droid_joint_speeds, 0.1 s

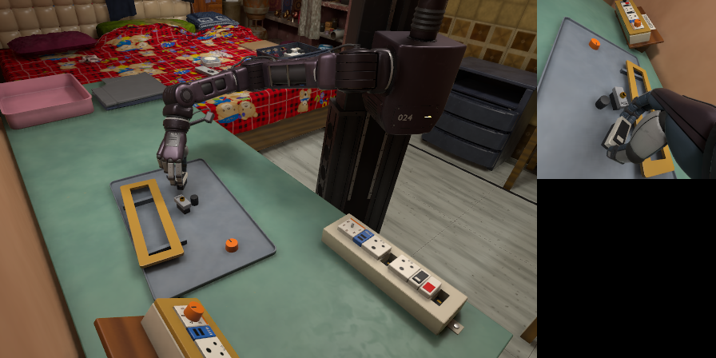R joints 109 141 -101 92 98 -62 -41, 110 -602 55, 0 0 -100, 98 -22 0, 40, tips 13 10 105, 20 63 106, 5 63 105, -9 34 52, -18 33 47. Torso joints 583. Base. Camera 845 -505 568, -80 15 -58, 15 99 4

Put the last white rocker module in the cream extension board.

[-0.10, -0.03, 0.15, 0.06, 0.04, -0.07, 0.10, 0.69, 0.000, 0.000, 0.000, 0.000, 0.000, 0.000, 0.000, 0.000, 0.000, 0.001, -0.001, -0.011, 0.000, 0.000, 0.000, 0.000, 0.000, 0.000, 0.00]
